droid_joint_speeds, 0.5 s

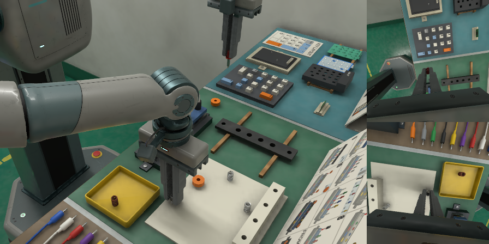R joints 97 35 -104 100 -85 79 -24, 617 -173 27, -1 0 -100, -100 4 1, 12. L joints 118 47 -111 118 -73 82 -26, 519 236 150, 0 0 -100, 100 -5 0, 10. Torso joints 597. Base. Camera 904 -568 622, -43 65 -63, 83 56 0

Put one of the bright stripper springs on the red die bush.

[0.10, -0.02, 0.06, 0.04, 0.10, 0.10, 0.05, 1.00, 0.00, 0.00, 0.00, 0.00, 0.00, 0.00, 0.00, 1.00, 0.000, 0.000, 0.000, 0.000]
